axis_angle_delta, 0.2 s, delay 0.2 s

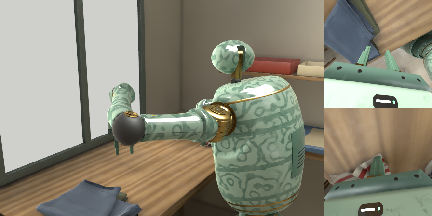R 465 -409 14, 1 1 -100, 100 1 1, 0. L 430 317 217, 0 0 -100, -74 -67 0, 42. Base. Camera -345 1243 685, 53 -81 -25, -84 -55 -1

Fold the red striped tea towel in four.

right position: 0.8 1.7 -0.4; rotation: -0.25 0.22 0.94 0.8
left position: 0.1 0.0 0.0
base: 0.0 0.0 0.0
